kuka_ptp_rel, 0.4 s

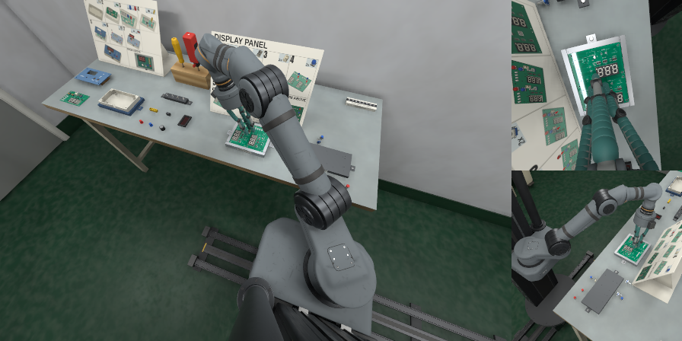R joints -34 -22 50 55 -48 112 80, 461 380 52, 0 -34 -94, -86 -47 17, 18. Torso joints 620. Base. Camera 1 190 635, 44 16 -88, 33 -94 0

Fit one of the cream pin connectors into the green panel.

PTP_REL {A1 0.60, A2 -0.81, A3 0.44, A4 0.88, A5 0.98, A6 -1.80, A7 1.38}
GRIP(14.5)
